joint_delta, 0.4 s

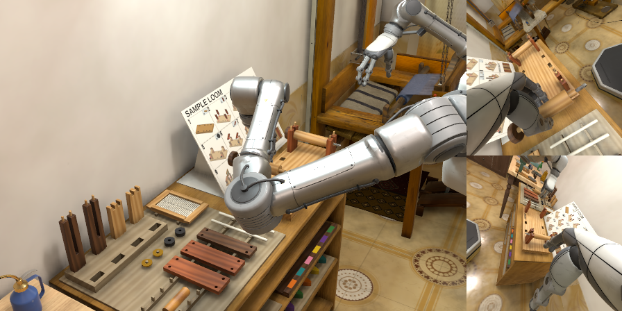R joints 48 51 -19 96 94 -93 -39, 648 -269 1003, 0 0 -100, 13 99 0, 104, tips 9 -10 133, 26 112 135, 6 113 135, -10 43 72. L joints 33 58 -23 120 79 -94 -15, 542 312 928, -13 29 -95, -37 87 32, 26, tips 15 -30 134, 25 -72 135, 7 -72 135, -12 -47 60. Torso joints 708. Base. Camera -424 1069 1678, 71 -49 -51, -58 -82 -2

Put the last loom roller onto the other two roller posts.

R499501501502501500501500t500500500i500500500m500500500r500500500 L558415425464435503544485t500485496i499508498m500508497r500501500 B500500500
